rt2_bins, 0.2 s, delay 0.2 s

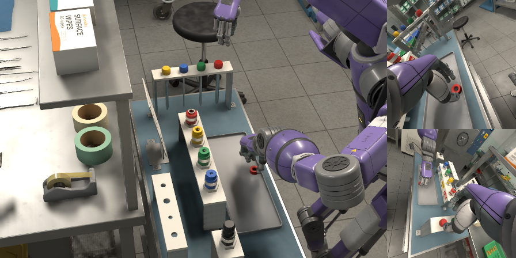R 375 -288 274, 1 -1 -100, 56 83 0, 40, tips 15 19 124, 24 74 125, 6 74 126, -9 41 66. L 358 22 37, -1 0 -100, -18 98 0, 35, tips 15 -22 124, 24 -72 125, 6 -72 126, -10 -40 66. Base. Camera 773 1155 1268, -15 -72 -68, -98 19 1

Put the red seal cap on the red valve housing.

0 128 128 128 128 128 128 149 128 128 128 128 128 128 128 128 128 128 128 128 128 128 127 128 128 128 160 128 128 128 128 128 128 128 128 128 128 128 128 128 128 128
